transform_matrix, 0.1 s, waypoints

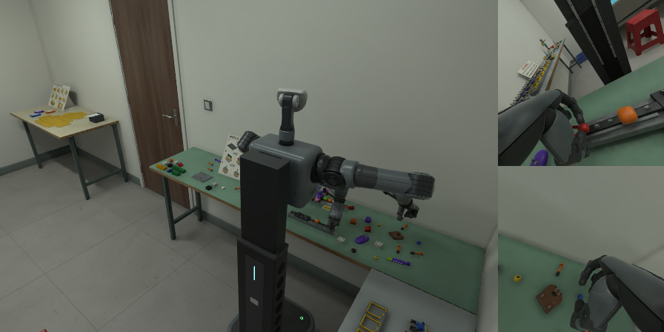R 498 -458 923, -1 0 -100, 91 -42 -1, 13, tips 17 26 107, 26 67 109, 6 44 75, -13 41 67. L 343 -144 825, 1 1 -100, 96 27 1, 4, tips 17 -31 108, 25 -57 109, 6 -45 63, -14 -42 57. Base. Camera -988 -597 1889, 70 54 -46, 61 -79 0
right matrix: 0.425 0.905 -0.010 0.498 0.905 -0.425 0.005 -0.458 0.000 -0.011 -1.000 0.923; gripper: 0.013; thumb: 0.017 0.026 0.107; index: 0.026 0.067 0.109; middle: 0.006 0.044 0.075; ring: -0.013 0.041 0.067
left matrix: -0.273 0.962 0.007 0.343 0.962 0.273 0.005 -0.144 0.003 0.008 -1.000 0.825; gripper: 0.004; thumb: 0.017 -0.031 0.108; index: 0.025 -0.057 0.109; middle: 0.006 -0.045 0.063; ring: -0.014 -0.042 0.057
base: 0.000 0.000 0.000

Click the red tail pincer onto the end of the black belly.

right gripper: 0.012; thumb: 0.017 0.025 0.108
left matrix: -0.273 0.962 0.008 0.342 0.962 0.273 0.006 -0.147 0.004 0.009 -1.000 0.822; gripper: 0.000; thumb: 0.019 -0.042 0.103; index: 0.024 -0.048 0.104; ring: -0.013 -0.042 0.056
base: 0.000 0.000 -0.001
